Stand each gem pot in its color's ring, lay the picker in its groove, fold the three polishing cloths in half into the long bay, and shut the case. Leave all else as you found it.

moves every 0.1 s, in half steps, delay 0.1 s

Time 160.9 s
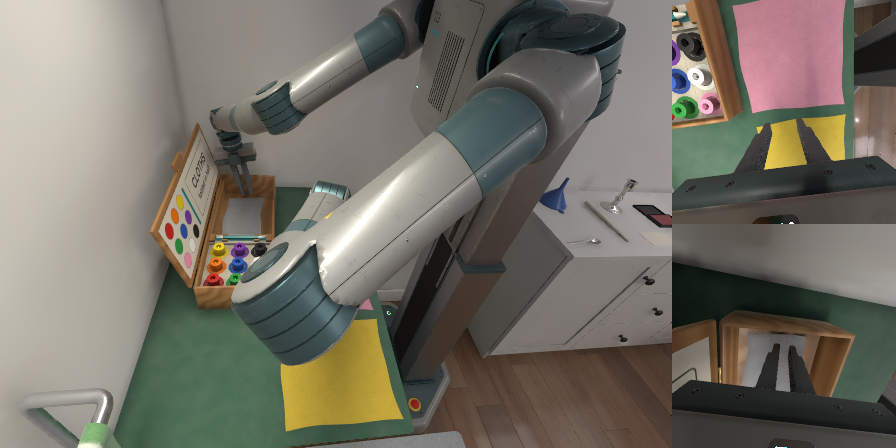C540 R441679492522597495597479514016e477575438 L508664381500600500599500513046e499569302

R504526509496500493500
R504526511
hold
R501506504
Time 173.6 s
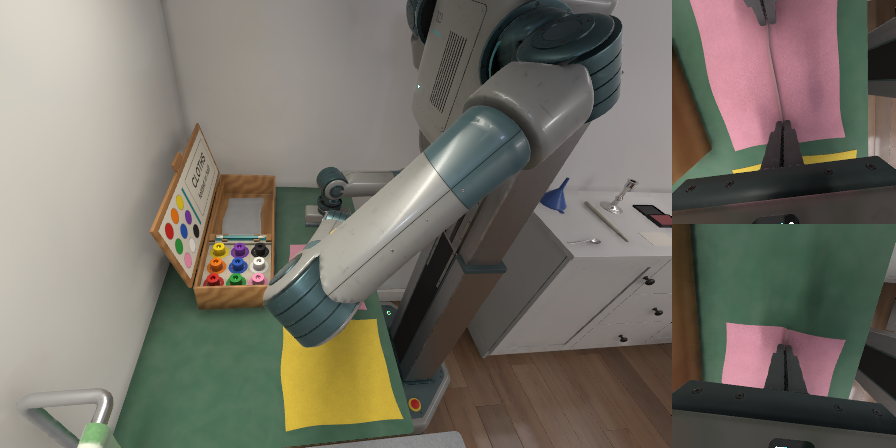C540 R512691437500600500600500509002e590625468 L516691393500600500600500509002e503588317

R500490502500498502500 L502490500
R498476500499498504504 L502476500498500502504
R498456500499498506500 L500456500499498506500
R498440500499498506500 L502438500498498509500
R498430500500498508500e504498501 L502428500498496509500
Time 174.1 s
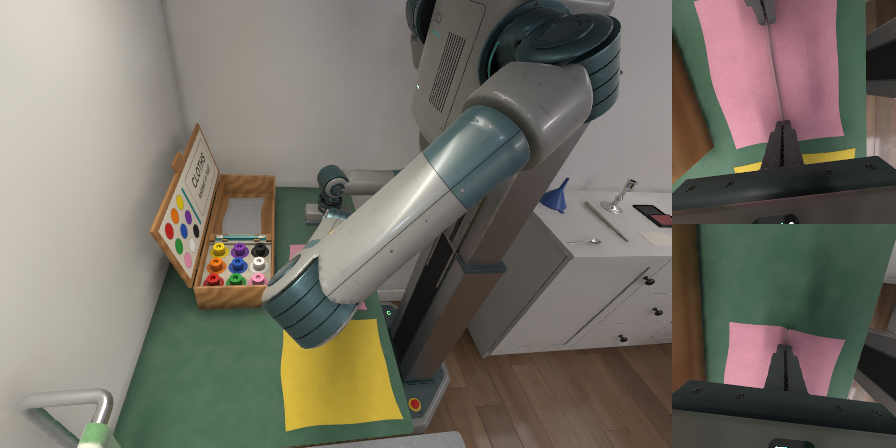C540 R511688437499600500600501510003e591625468 L516688393499600500600501510002e503587316

R496426501500496508500 L502426500498496509500
R494424501500496508500 L498426502498496509500
R491424504500496508500 L497426503498496509500e480474500
R487426505498498511500 L491426506498498509500
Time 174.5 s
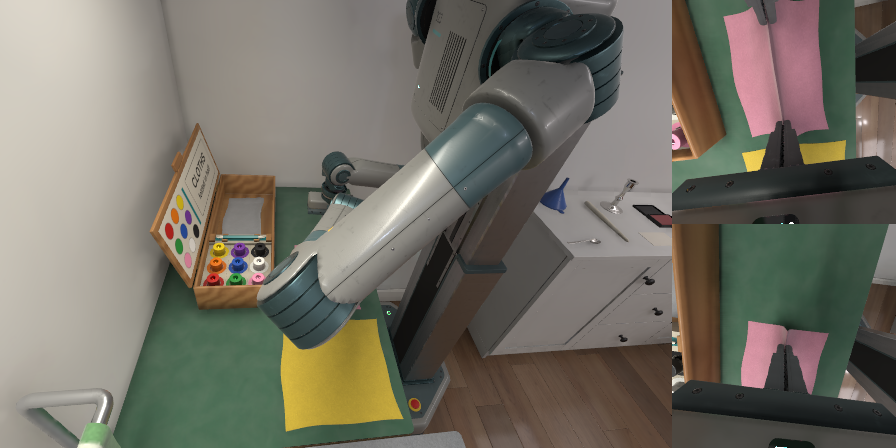C540 R511677437494600499599506512003e592625468 L516677393494600500599506512002e501584315

R481428508498498511500 L483426508498498511500
R472432512499498513500 L476430511499498513500
R465434516499498515500e475508505 L468434515497498517500
R457438517499500516500e471510510 L459438517497500517500
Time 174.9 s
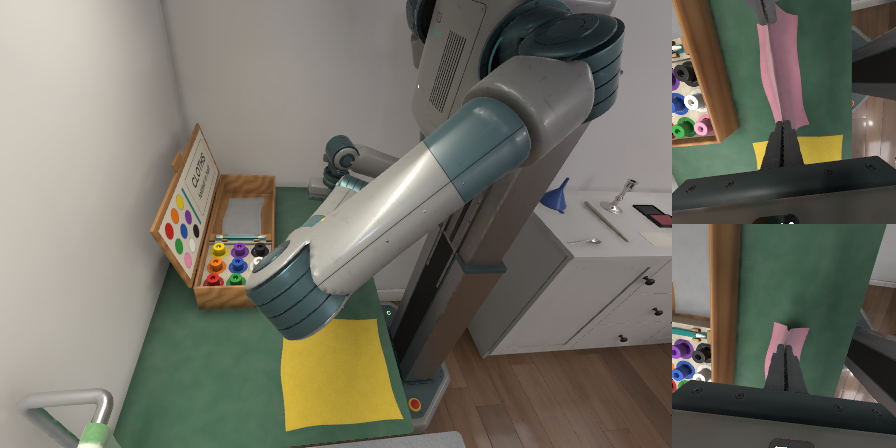C540 R508666437489599498599511513003e591625468 L513666394489599499599511513002e498580316

R453442520498500519500e468510513 L453442520498500519500
R449444521498500519500 L449444521498500519500
R448446523498500519500 L448446523498500519500
R448446523498500519500 L448446523497500517500
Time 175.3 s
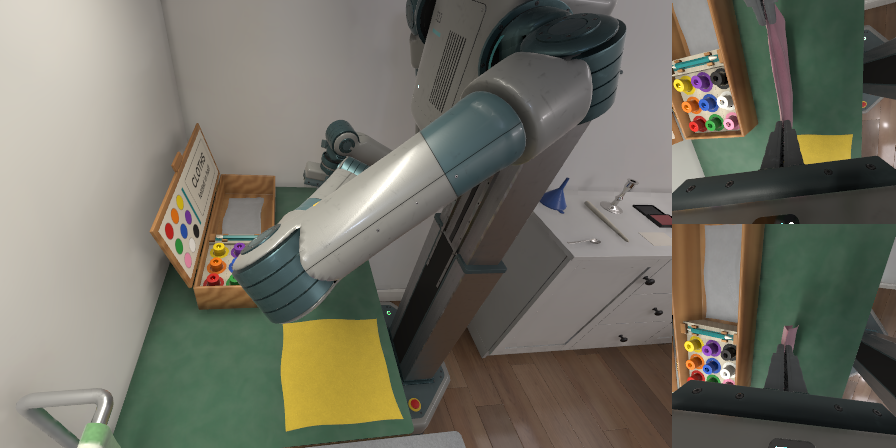C540 R501657440480598497597520513003e587626469 L507657396480598498597520513002e494577319

R448446523498500519500 L445446522496500517500
R448446523498500519500 L447446521496500517500
R448446523499500516500 L447446521496500519500e468468533
R446446524499500516500 L448446523498500519500e470466531
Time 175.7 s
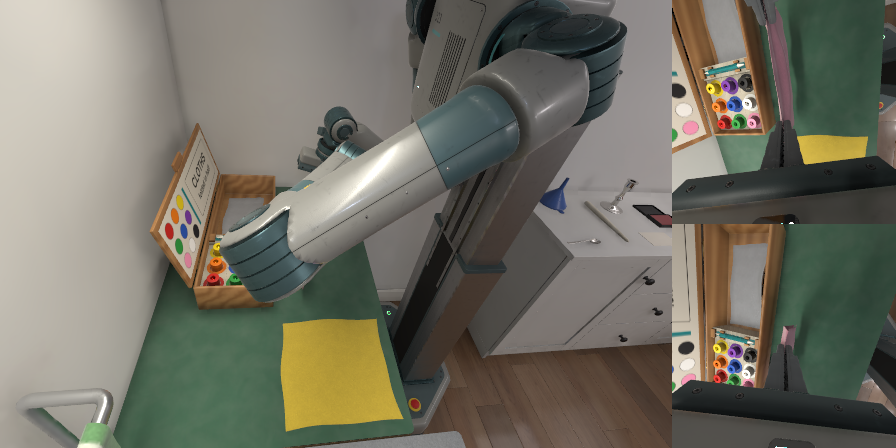C540 R493649443471596496595529513003e581628470 L498649399471596496595529512002e489573323

R447448521499500516500 L449448521498500519500
R455456518499500516500e460508513 L457456519497500515500
R468466513499500513500e470506511 L468464515499500513500
R482478510 L481478508
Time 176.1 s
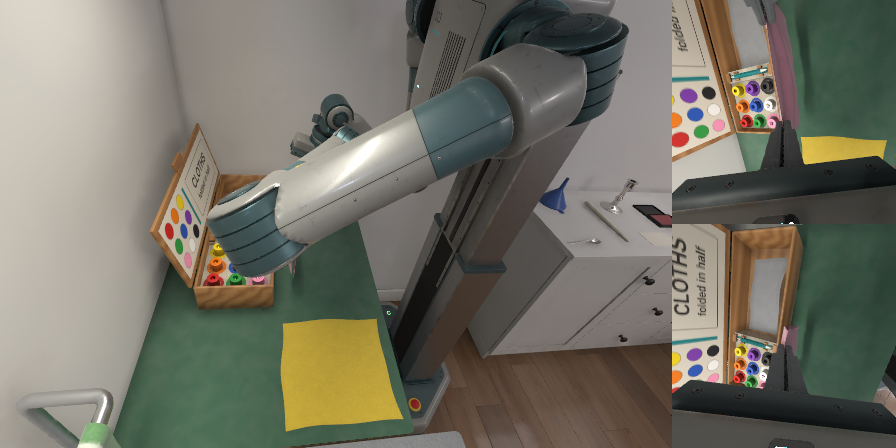C540 R484641446463593495592537512003e575629471 L490641403463593495592538512002e485568328

L491486504
hold
hold
hold
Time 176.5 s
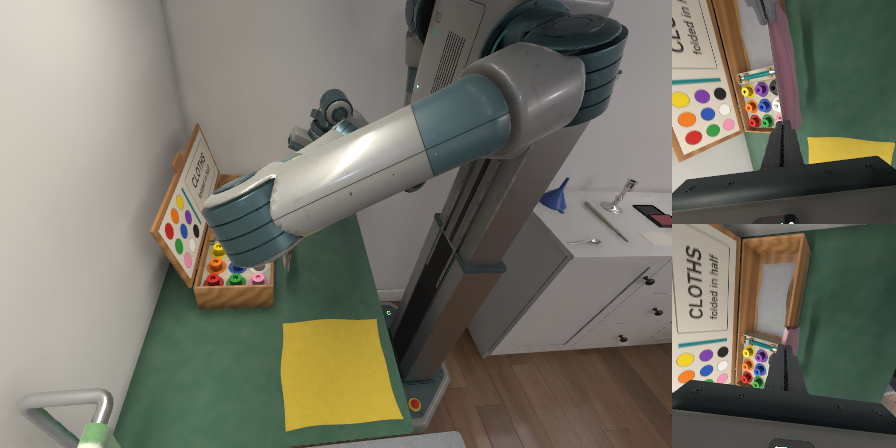C540 R482639447460592495591540512003e572629472 L487639404460591495591541512002e484567329

hold
hold
hold
hold
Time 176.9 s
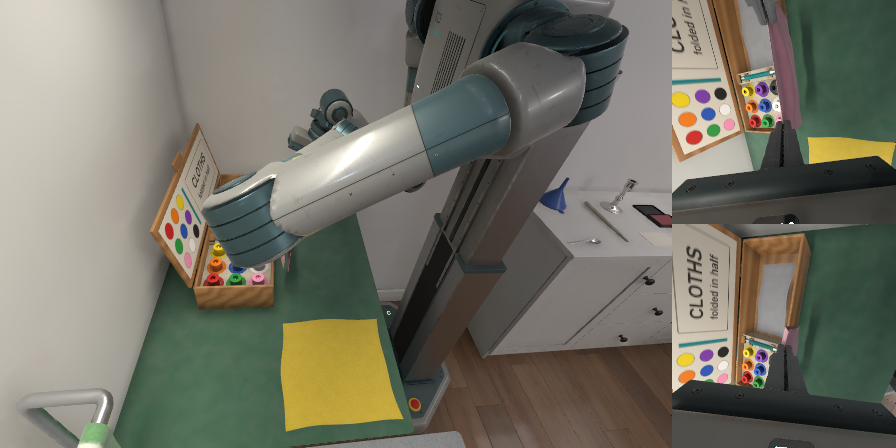C540 R482639447460591495591540512003e572629472 L487638404459591495591541512002e483567329

hold
hold
hold
hold
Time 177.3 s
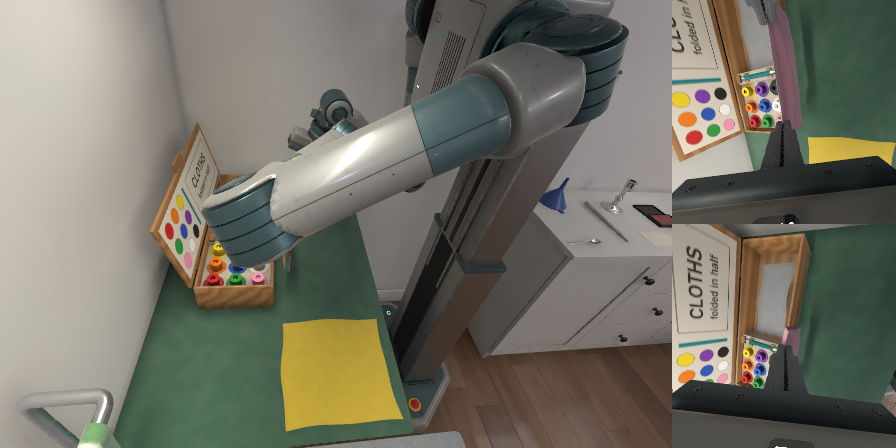C540 R482639447460591495591540512003e572629472 L487639404459591495591541512002e483567329

hold
hold
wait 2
R490498510 L492498510
R480498521 L480498521
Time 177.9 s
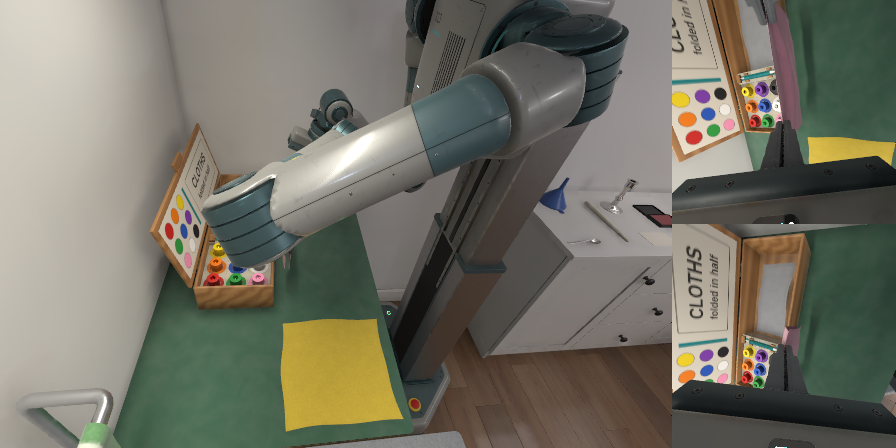C540 R482639447460592495591540512003e572629472 L487639404459591495591541512002e484567329

R464498534 L464498534
R454498543 L454498543
R447498550 L447496550
R444496553 L446496552
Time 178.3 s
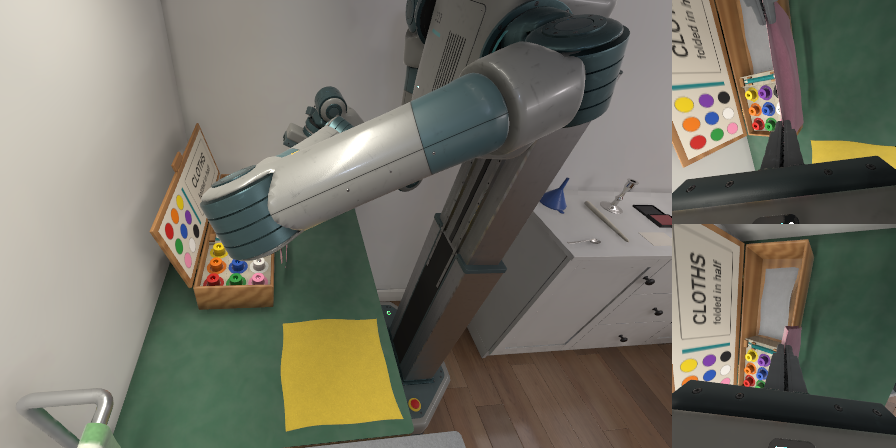C540 R477639451460592495591540512003e568630474 L483639407460591495591541512002e482566332

R444496553e442502535 L444496553
R444494553 L444496553
R444496553 L444496553
R444496553 L444496553e484482542
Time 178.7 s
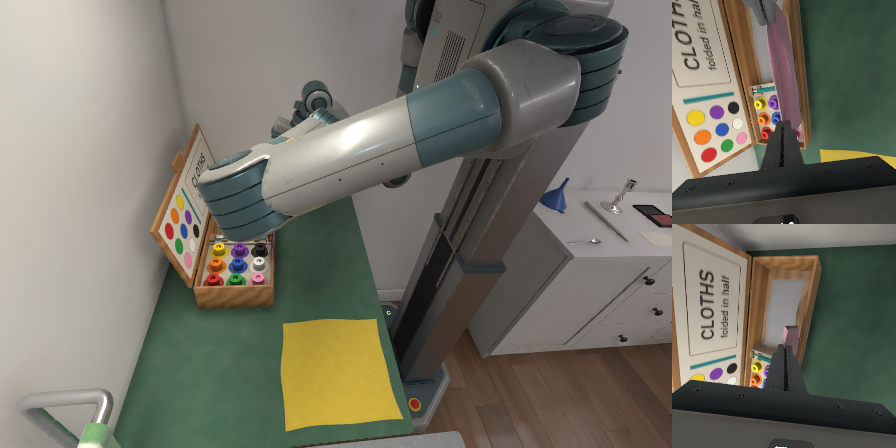C540 R468638459460592495591540512003e559630478 L474638415460591495591541512002e480564339

R444496553 L444496553
R443496551 L443496551
R443496549 L443496549
R441498547 L441498547500500500500
